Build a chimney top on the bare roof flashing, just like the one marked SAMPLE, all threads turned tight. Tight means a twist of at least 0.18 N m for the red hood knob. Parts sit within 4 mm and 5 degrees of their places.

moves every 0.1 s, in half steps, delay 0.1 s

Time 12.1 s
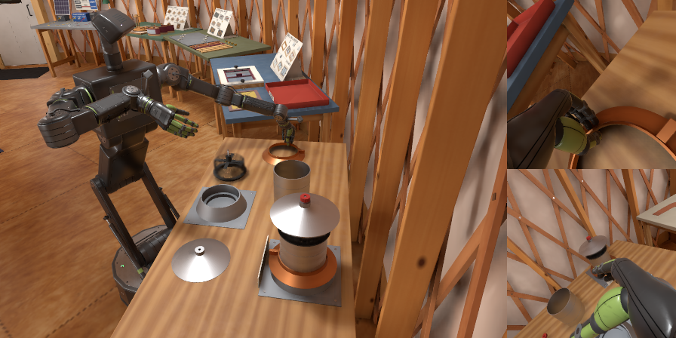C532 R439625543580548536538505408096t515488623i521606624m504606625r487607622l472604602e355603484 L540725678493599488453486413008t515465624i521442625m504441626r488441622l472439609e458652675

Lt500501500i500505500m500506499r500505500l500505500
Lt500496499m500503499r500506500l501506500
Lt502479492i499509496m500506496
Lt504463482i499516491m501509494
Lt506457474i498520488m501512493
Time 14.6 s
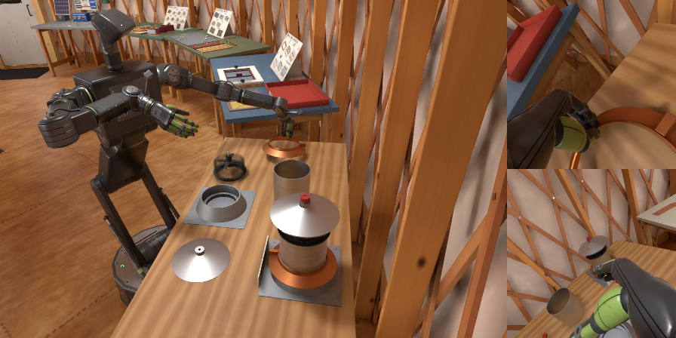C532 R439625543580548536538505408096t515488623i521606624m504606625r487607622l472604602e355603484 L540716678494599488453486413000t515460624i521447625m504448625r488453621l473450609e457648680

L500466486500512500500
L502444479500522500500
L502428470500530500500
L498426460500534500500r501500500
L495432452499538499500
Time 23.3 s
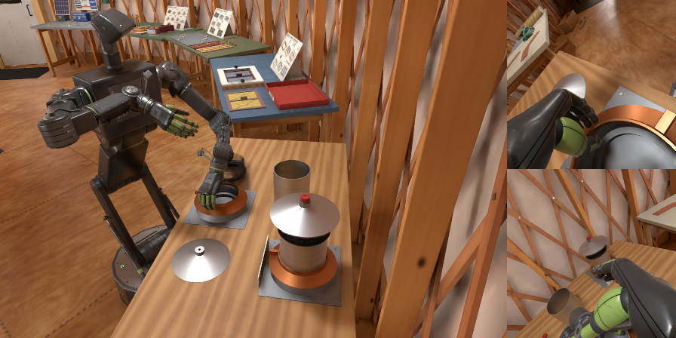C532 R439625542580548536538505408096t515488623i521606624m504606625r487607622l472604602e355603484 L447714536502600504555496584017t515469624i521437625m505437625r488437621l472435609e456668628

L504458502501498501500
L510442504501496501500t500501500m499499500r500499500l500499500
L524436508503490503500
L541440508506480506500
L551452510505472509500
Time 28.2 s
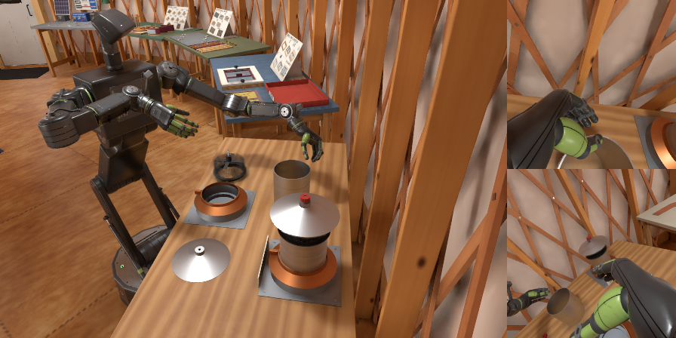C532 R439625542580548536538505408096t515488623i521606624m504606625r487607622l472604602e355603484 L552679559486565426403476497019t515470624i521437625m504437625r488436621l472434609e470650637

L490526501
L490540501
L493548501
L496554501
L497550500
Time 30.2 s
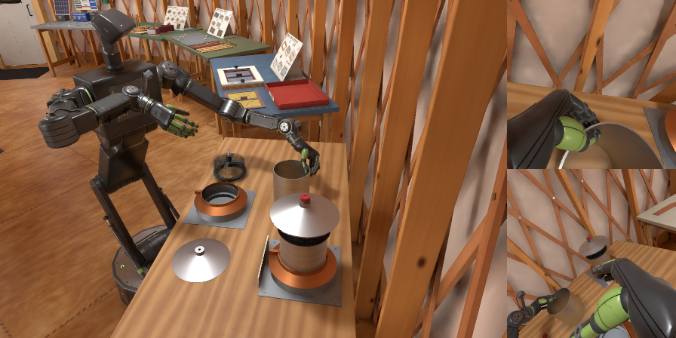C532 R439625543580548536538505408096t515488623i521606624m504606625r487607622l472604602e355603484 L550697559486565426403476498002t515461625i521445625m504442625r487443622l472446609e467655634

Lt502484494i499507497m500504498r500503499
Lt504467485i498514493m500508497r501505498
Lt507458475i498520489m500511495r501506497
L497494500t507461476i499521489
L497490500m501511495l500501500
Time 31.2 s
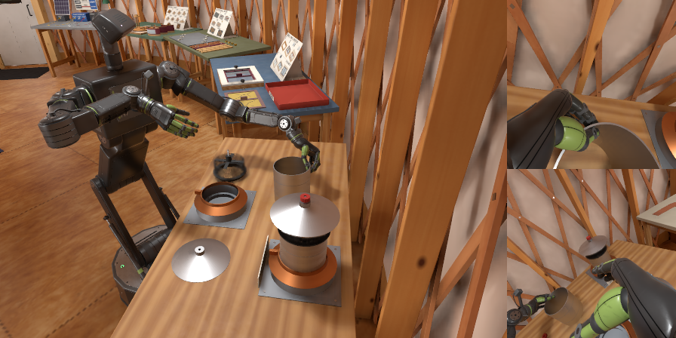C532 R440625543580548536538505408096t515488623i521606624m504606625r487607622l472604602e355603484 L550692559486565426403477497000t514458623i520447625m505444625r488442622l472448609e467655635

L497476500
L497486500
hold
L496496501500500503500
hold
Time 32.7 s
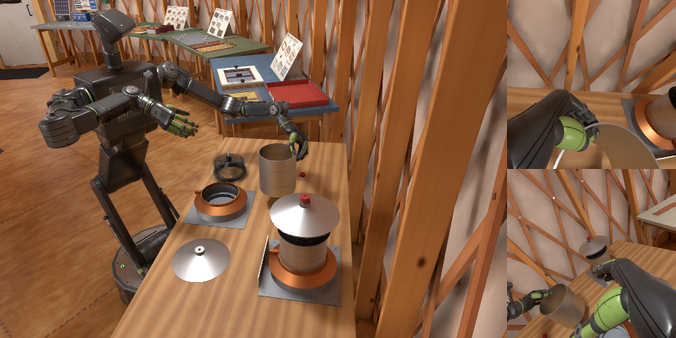C532 R439625543580548536538505408096t515488623i521606624m504606625r487607622l472604602e355603484 L534675556475565428404474509000t514458623i520447625m505444625r488442622l472448609e467655644

L408462482503518506500e497500523
L406470482503520506500e495502515
L404476481501520507500e494506511
L403482479501518507500e493508507
L403488479503518506500
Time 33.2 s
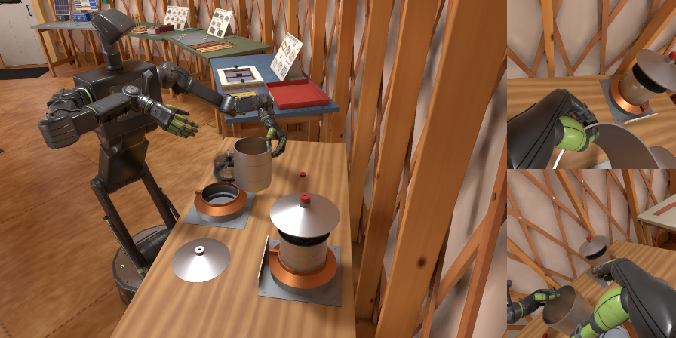C532 R439625542580548536538505408096t515488623i521606624m504606625r487607622l472604602e355603484 L508668551461565434408470525000t514458623i520447625m505444625r488442622l472448609e465656650

L404494481501520504500t509463478m499513493
L407502481501520504500
L417510483503516506500
L428514486503514506500
L441518487501512504500
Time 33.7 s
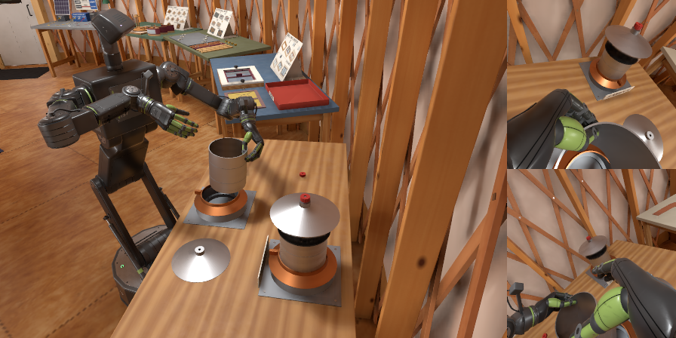C532 R439625542580548536538505408096t515488623i521606624m504606625r487607622l472604602e355603484 L484669546450564442414467538000t514458623i520447625m502444625r488444621l472448609e462660650

L455516490501510504500
L469514494501508504500
L482510495
L490504498501502501500
hold
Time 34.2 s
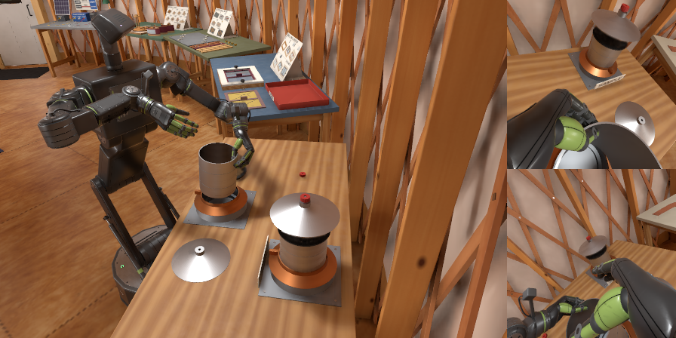C532 R439625542580548536538505408096t515488623i521606624m504606625r487607622l472604602e355603484 L475674544445564446417466544000t514458623i520447625m502444625r488444621l472448609e460663650

hold
hold
L500508500
L503520500
L500524500
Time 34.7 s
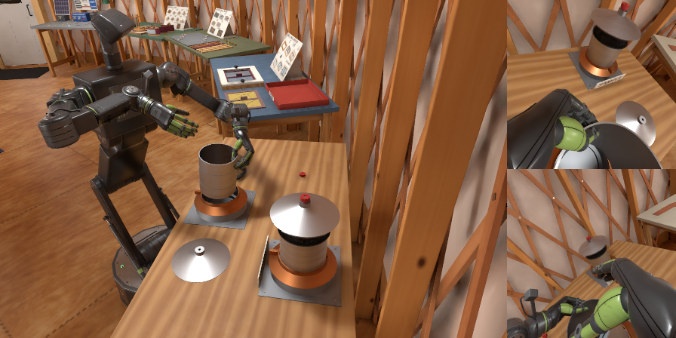C532 R439625542580548536538505408096t515488623i521606624m504606625r487607622l472604602e355603484 L475676544445564447417466545000t514458623i520447625m502444625r488444621l472448609e459664650

L500518500
L503512497
L506508497
L501504499500500497500
L496500501497500494500t510463478i500522488r500505498
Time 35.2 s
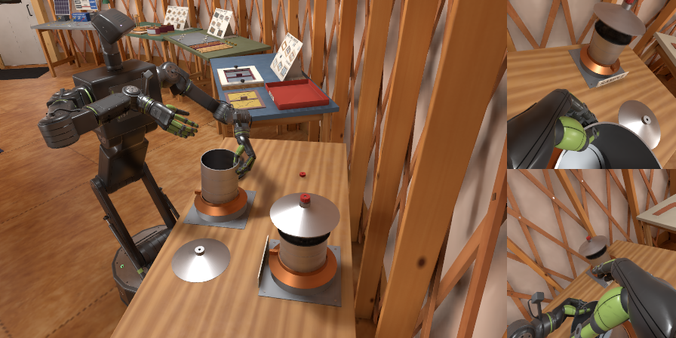C532 R439625542580548536538505408096t515488623i521606624m504606625r487607622l472604602e355603484 L476681544445564446417467545000t514458623i520447625m502444625r488444621l472448609e458665650

L490500507496500493500
L487498510496500493500
L490496507496500496500
hold
hold
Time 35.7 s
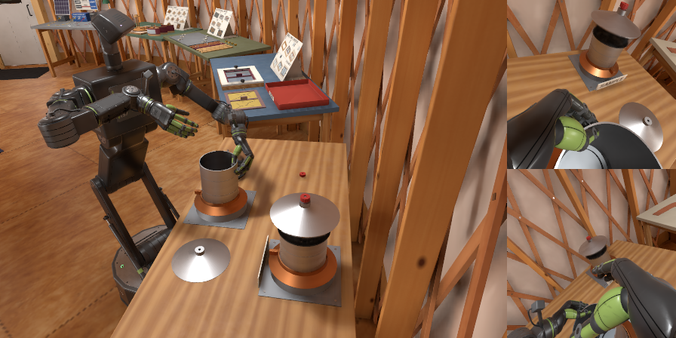C532 R439625543580548536538505408096t515488623i521606624m504606625r487607622l472604602e355603484 L475681545449565444415474546000t514458623i520447625m502444624r487444621l472448609e456666654

hold
hold
L491500503499500499500
L487506507497500494500
L487518507497500494500
L491526505497500497500i499521489m503514493
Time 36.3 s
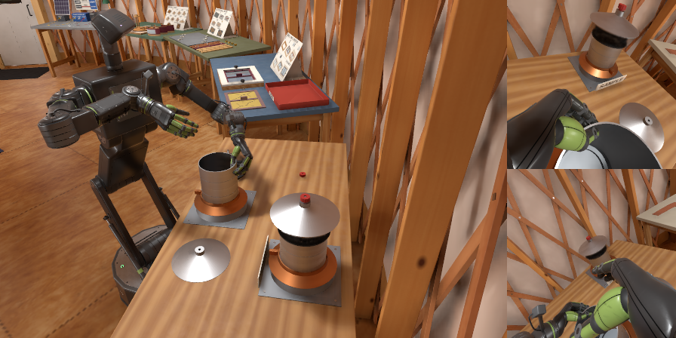C532 R439625542580548536538505408096t515488623i521606624m504606625r487607622l472604602e355603484 L473683545451566443414477546000t514458623i520447625m502444624r487444621l472448609e455667655

L494534503
L496534501
L497524500
L497514500499500499500t506471486i498515493m499510495r500503499
L499504499t502490496i499505498m499504498r500501500
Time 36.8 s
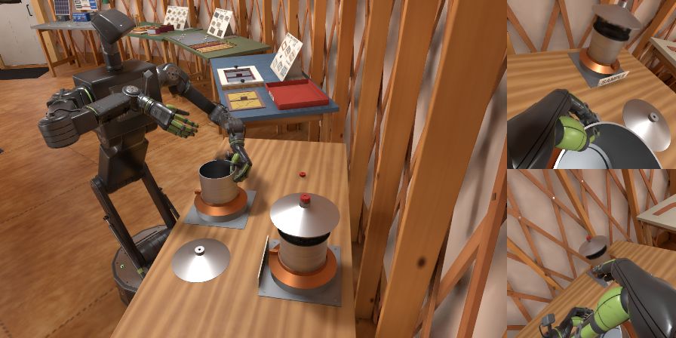C532 R439625542580548536538505408096t515488623i521606624m504606625r487607622l472604602e355603484 L473692546452566442414479547000t515458624i521447625m506445624r487444621l472448609e451670657

L497500500t500501500i500499500m500499500r500499500l500499500
Lt500503500i501497500m501497500r500496500l500496500
L499500501501500501500t500504500i501495500m501495500r500495500l500494500
L499498501t500510500i500491500m500490500r500492500l500490500
Lm499494500r500495500
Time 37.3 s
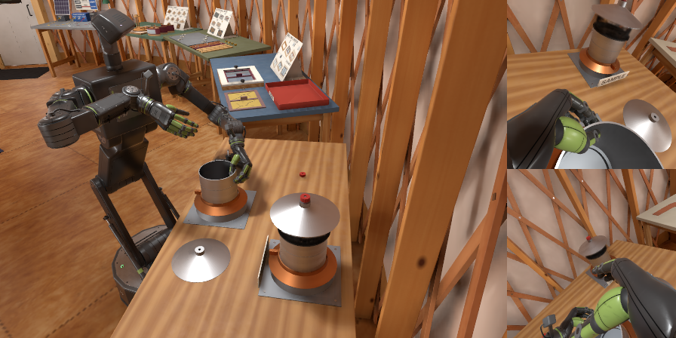C532 R439625542580548536538505408096t515488623i521606624m504606625r487607622l472604602e355603484 L473692546452566442414479547009t515464624i522441625m506439624r487438621l472441609e451670657

Lm498498501l500492500
hold
Lr501500500
hold
Ll501500500
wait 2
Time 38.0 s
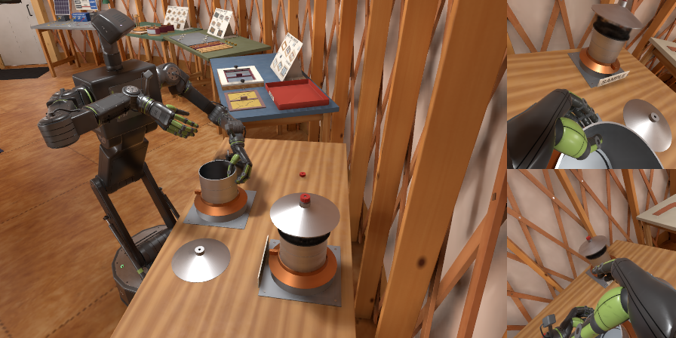C532 R439625542580548536538505408096t515488623i521606624m504606625r487607622l472604602e355603484 L473692546452566442414479547019t515470624i521436625m504437625r488435621l473434609e451670657

hold
hold
L497500500
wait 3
L499486501
L499470501
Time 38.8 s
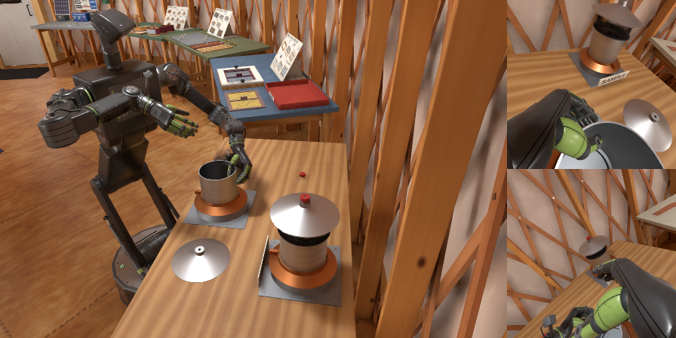C532 R439625542580548536538505408096t515488623i521606624m504606625r487607622l472604602e355603484 L473691546452566442414479547019t515470624i521436625m504437625r488435621l473434609e451670657

L497444500
L497424500
L497424500
L497438500
L497464500
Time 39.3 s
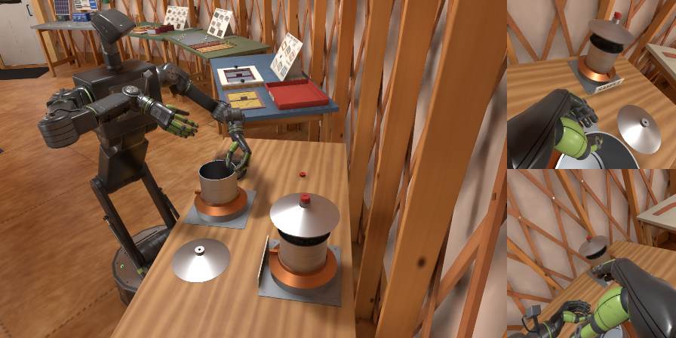C532 R439625542580548536538505408096t515488623i521606624m504606625r487607622l472604602e355603484 L473675546452566442414479547019t515470624i521436625m504437625r488435621l473434609e456666655

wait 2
L497498500
hold
Lt500504502i500494502m500497501r500501500
Lt500517503i501481503m500486502r500512493l501504499
Lt500531501i502470501m501472502r501522476l505520487
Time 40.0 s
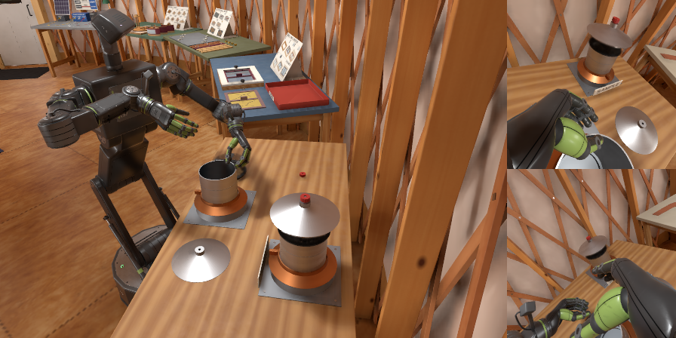C532 R439625542580548536538505408096t515488623i521606624m504606625r487607622l472604602e355603484 L473673546452566442414479547024t515473625i521433626m504435626r488436621l473434609e457665655

Lt500535497i502466497m502468500r502523456l507529468
Lt500526496i502476496m502471498r502513457l505521457
Li501488497r500501474l501506468
Lr500497490
Lr500499496l500500496
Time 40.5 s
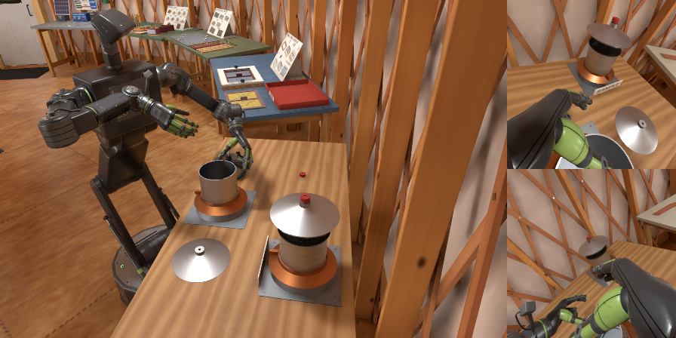C532 R439625542580548536538505408096t515488623i521606624m504606625r487607622l472604602e355603484 L473673546452566442414479547096t515511623i524395624m506395626r490460570l479461565e457665655

Ll501501497
Lr500500498
Lt500498501i500501501m500501500r500500498l500499497
L497494508t500483502i500516502m500512500
L495490521499504499500i500516501
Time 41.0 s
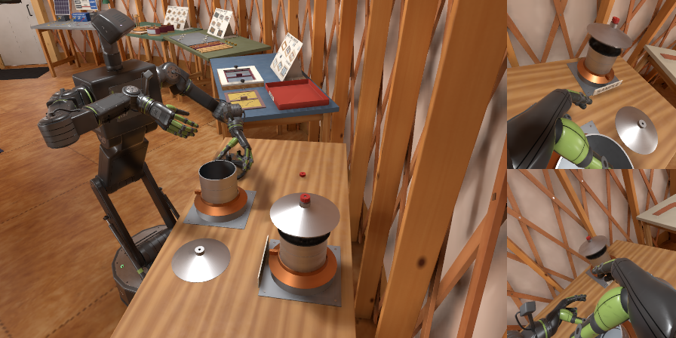C532 R439625542580548536538505408096t515488623i521606624m504606625r487607622l472604602e355603484 L473673546452566442414479547096t515511623i524395624m506395626r490460566l479461560e457665655

L492490544500510497500m500511499
L491492569499516496500t500492499i500509499m500511499
L488498586497524494500t500490499i500512500m500512500
L488506595496528493500t500488499i500513500m500512500
L488510595496528493500t500488500i500512500m500512500
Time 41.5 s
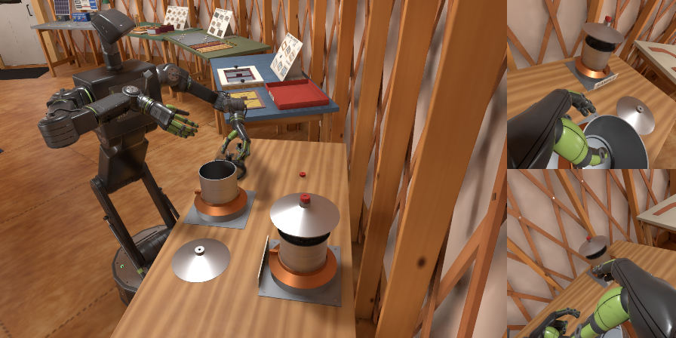C532 R439625543580548536538505408096t515488623i521606624m504606625r487607622l472604602e355603484 L470673566446567449423484561053t515487624i524421625m506417625r490460566l479461560e454656676

L487514593496528493500t500491500i500505500m500511500
L485516592497530494500t500498500i500504500m500505500
L487520593496530496500t500498500m500504500
L487524590494530494500t501497500i500503500
L485528592494530494500t501486497i499508498m500507498r500500498l500500498
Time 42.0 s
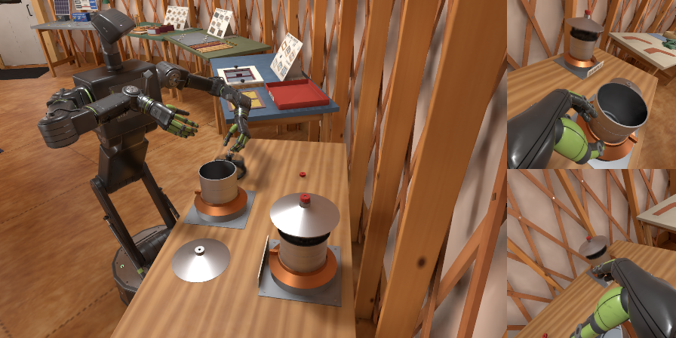C532 R439625542580548536538505408096t515488623i521606624m504606625r487607622l472604602e355603484 L467678589438568461439490579037t515480624i524428625m506427625r490460566l479461560e447646692

L485532592496530496500t500495499i499503499m500503499r500500499l500500499
L487536590496530496500t500503501i500498501m500499501r500500501l501500500
L487544585494530497500
L487550573494528497500t500505501r500500501
L489546555496524498500i500499500m500499500
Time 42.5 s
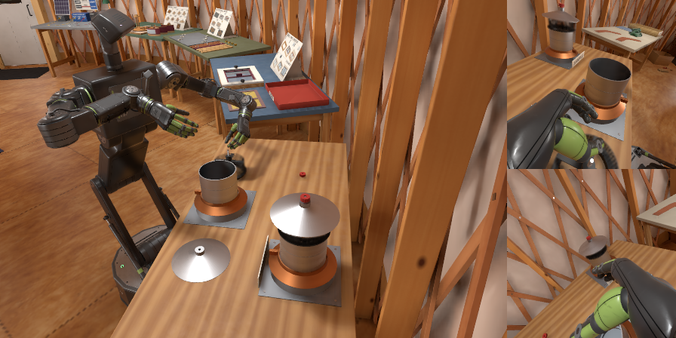C532 R439625543580548536538505408096t515488623i521606624m504606625r487607622l472604602e355603484 L464688613433569474461498592034t515477624i524429626m506429625r490460566l479461559e434650698

L492534535499516499500
L495520515499510499500
L496508504
hold
hold
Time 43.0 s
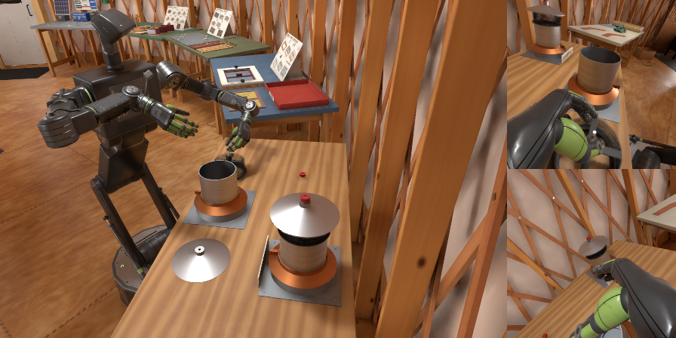C532 R439625542580548536538505408096t515488623i521606624m504606625r487607622l472604602e355603484 L463694620431569479472500596035t515478624i524428626m506428625r490460566l479461559e433652698

L497514500
L496534501
L497552500
L497560500
L497548500
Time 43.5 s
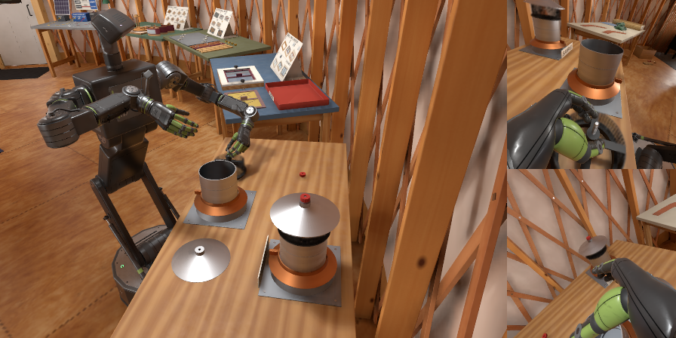C532 R439625543580548536538505408096t515488623i521606624m504606625r487607622l472604602e355603484 L463705620431569480472500596035t515478624i524428626m506428625r490460566l479461559e432657695

L497532500
L497514500
L497502500501500499500
hold
Lt500495500i500506500m500505500
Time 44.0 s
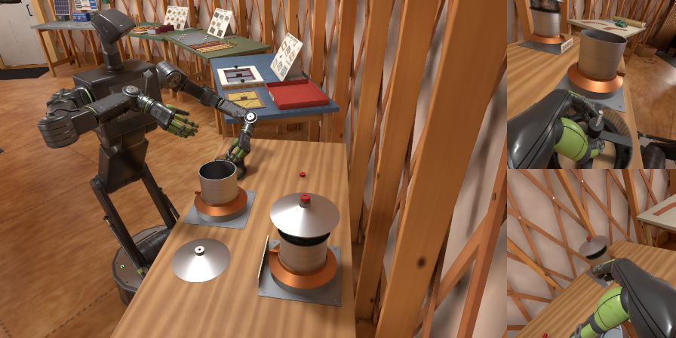C532 R439625543580548536538505408096t515488623i521606624m504606625r487607622l472604602e355603484 L463710620431570480472500596035t515478624i524428626m506428625r490460566l479461559e432659693

hold
Lt500495500i500506500m500505500
Lt500496500i500506500m500505500
Lt500496500i500501500m500505500
Lt500496500m500505500
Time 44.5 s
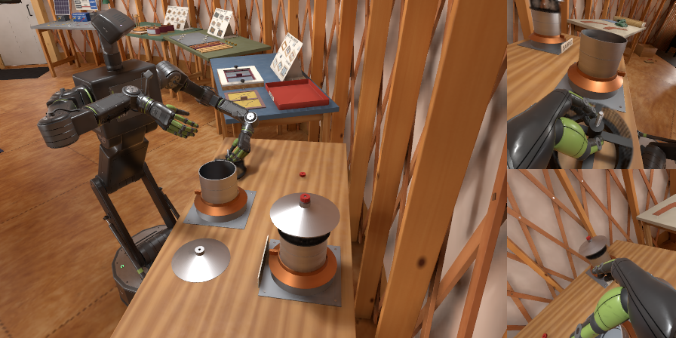C532 R439625542580548536538505408096t515488623i521606624m504606625r487607622l472604602e355603484 L463710620431570480472500596022t515472625i524435626m506435626r490460566l479461559e432659693

Lt500497499i500504499m500501499
Lt500492498i499508498m500503498r500500498l500500499
Lt501486496i499510498m500506497r500500497l500500497
Li499508498r500500497
Lt501485496i499509498m500507498r500500497l501500497
L497494500r500500497
L499486499r500500497l501499498
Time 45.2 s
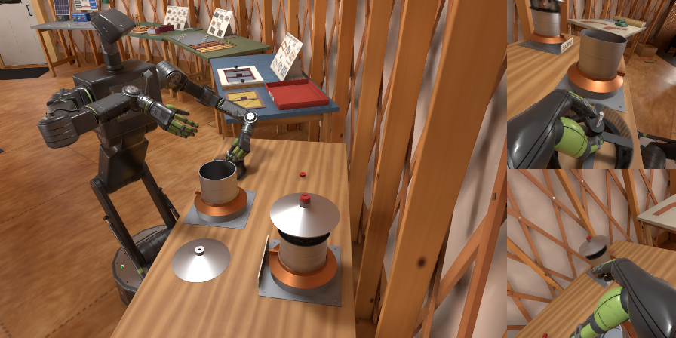C532 R439625542580548536538505408096t515488623i521606624m504606625r487607622l472604602e355603484 L463710620431570480472500596020t515471624i524437626m506436625r490460562l479461556e432659693

L499472499r500500497l500500498
L497462500
L497460500t503485496r500499497l500500498
L497464500
L499478501
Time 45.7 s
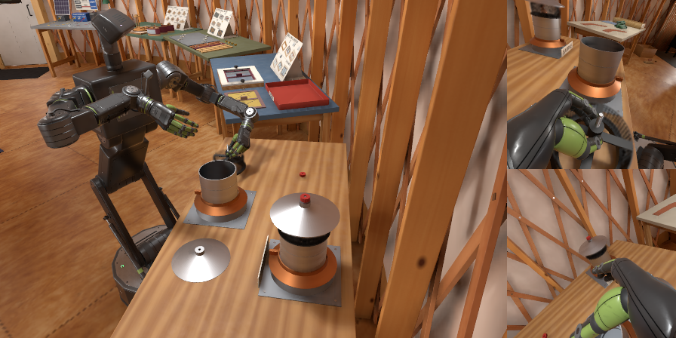C532 R439625543580548536538505408096t515488623i521606624m504606625r487607622l472604602e355603484 L463702620431570480472500596020t514472624i524437626m507436625r490460558l479460553e432656695

Lt504485496r500499499l500499499
hold
L499496499
L499494499r499499499l500499499
L499480496
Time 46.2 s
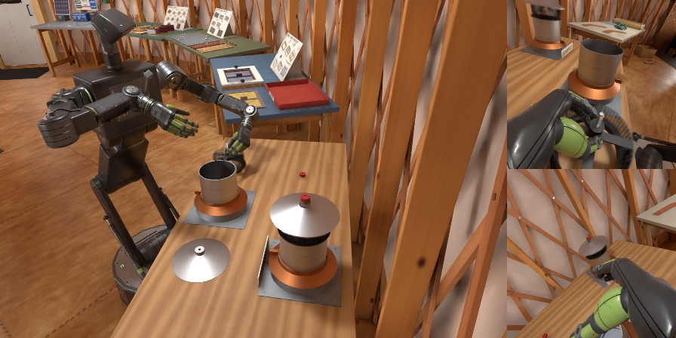C532 R439625543580548536538505408096t515488623i521606624m504606625r487607622l472604602e355603484 L463701620431570480472500596020t515472624i524437626m507437625r490459557l478459552e432655696

L500460494
L506432489500498500500e514472512
L509410480500496500500e521466510
L515398469e532466502
L519400459500498500500e544466494
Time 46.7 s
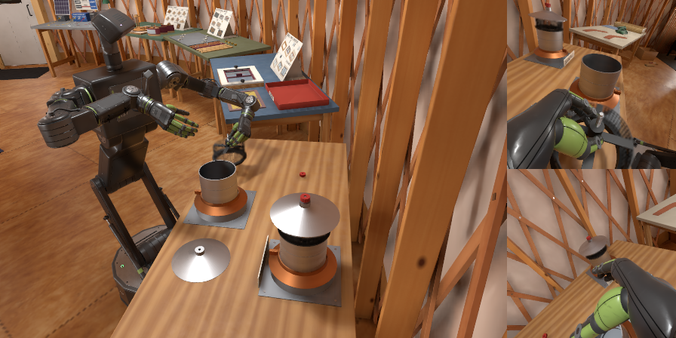C532 R439625543580548536538505408096t515488623i521606624m504606625r487607622l472604602e355603484 L466683616432570479470499595020t515472624i524437626m507437625r490458556l478458551e437648698

L525402445500496500500e557458487
L525412437500496500500
L524422430500496500500
L522430424
L514442425500496500500
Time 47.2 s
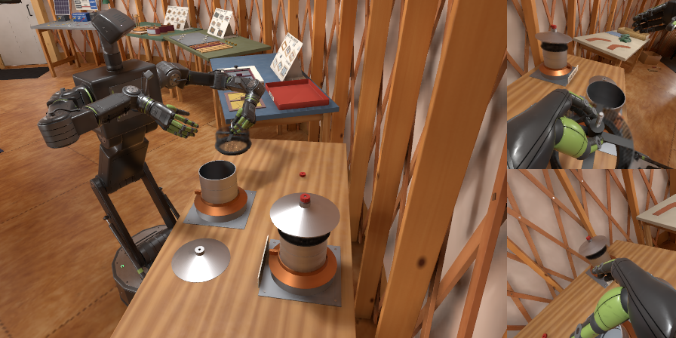C532 R440625542580548535538505408096t515488623i521606624m504606625r487607622l472604602e355603484 L473661598432570478468499595020t515472624i524437626m507437625r490458556l478458551e454635691

L506454428500494500500e541506453
L497460425e533544439
L484466413500496500500e533550424
L471472403500496500500
L456482399499496499500
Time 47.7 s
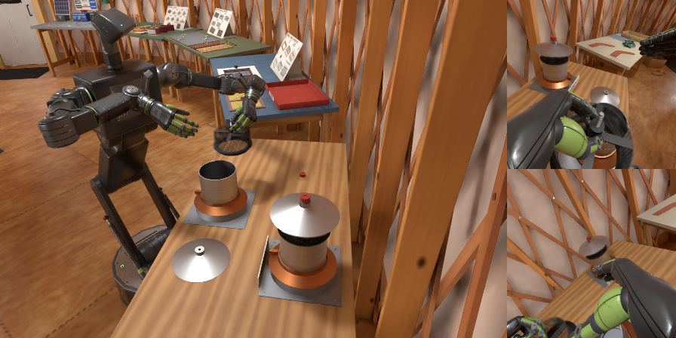C532 R440625543580548535538505408096t515488623i521606624m504606625r487607622l472604602e355603484 L471651576433570476464498593020t515472624i524437626m507437625r490458556l478458551e464642674

L444496407499496499500
L441514421500496500500
L445528434500496500500
L460530455
L475524477
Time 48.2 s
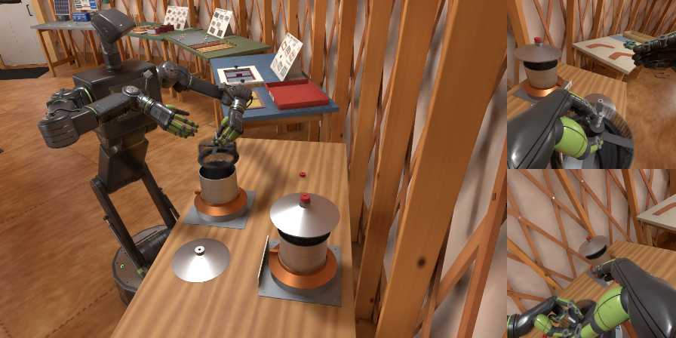C532 R439625542580548536538505408096t515488623i521606624m504606625r487607622l472604602e356603484 L458656555434570475462497592020t515472624i524437626m507437625r490458556l478458551e467650660

L487512493500498500500
L496502498
hold
hold
L499502501497502497500
